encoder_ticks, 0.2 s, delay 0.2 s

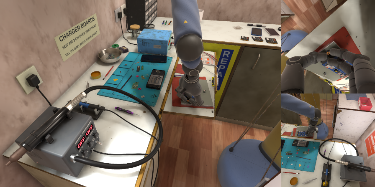R joints 81 38 -122 108 -72 -10 -129, 537 -287 784, -23 -20 -95, 35 -93 11, 3, tips 0 -14 159, 15 13 161, -15 9 159. Torso joints 853. Base. Camera 943 228 1382, -21 -72 -66, -95 31 -4
2965,2477,664,3273,1224,1937,582,3,0,-14,159,15,13,161,-15,9,159,853,0,0,2048

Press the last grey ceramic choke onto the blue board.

2972,2481,667,3282,1218,1942,589,0,0,-10,157,15,10,159,-15,9,159,853,0,0,2048
